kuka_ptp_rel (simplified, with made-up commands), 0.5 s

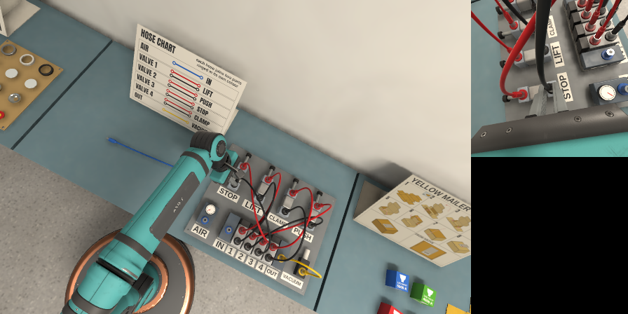R joints -13 -7 110 -34 76 -85, 604 0 112, 16 -52 -84, -96 -28 0, 13. Base. Camera 369 -26 961, 33 9 -94, 68 -72 17

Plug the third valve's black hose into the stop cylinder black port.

PTP_REL {A1 0.10, A2 0.34, A3 1.41, A4 -0.07, A5 -1.36, A6 0.78}
GRIP(0.0)
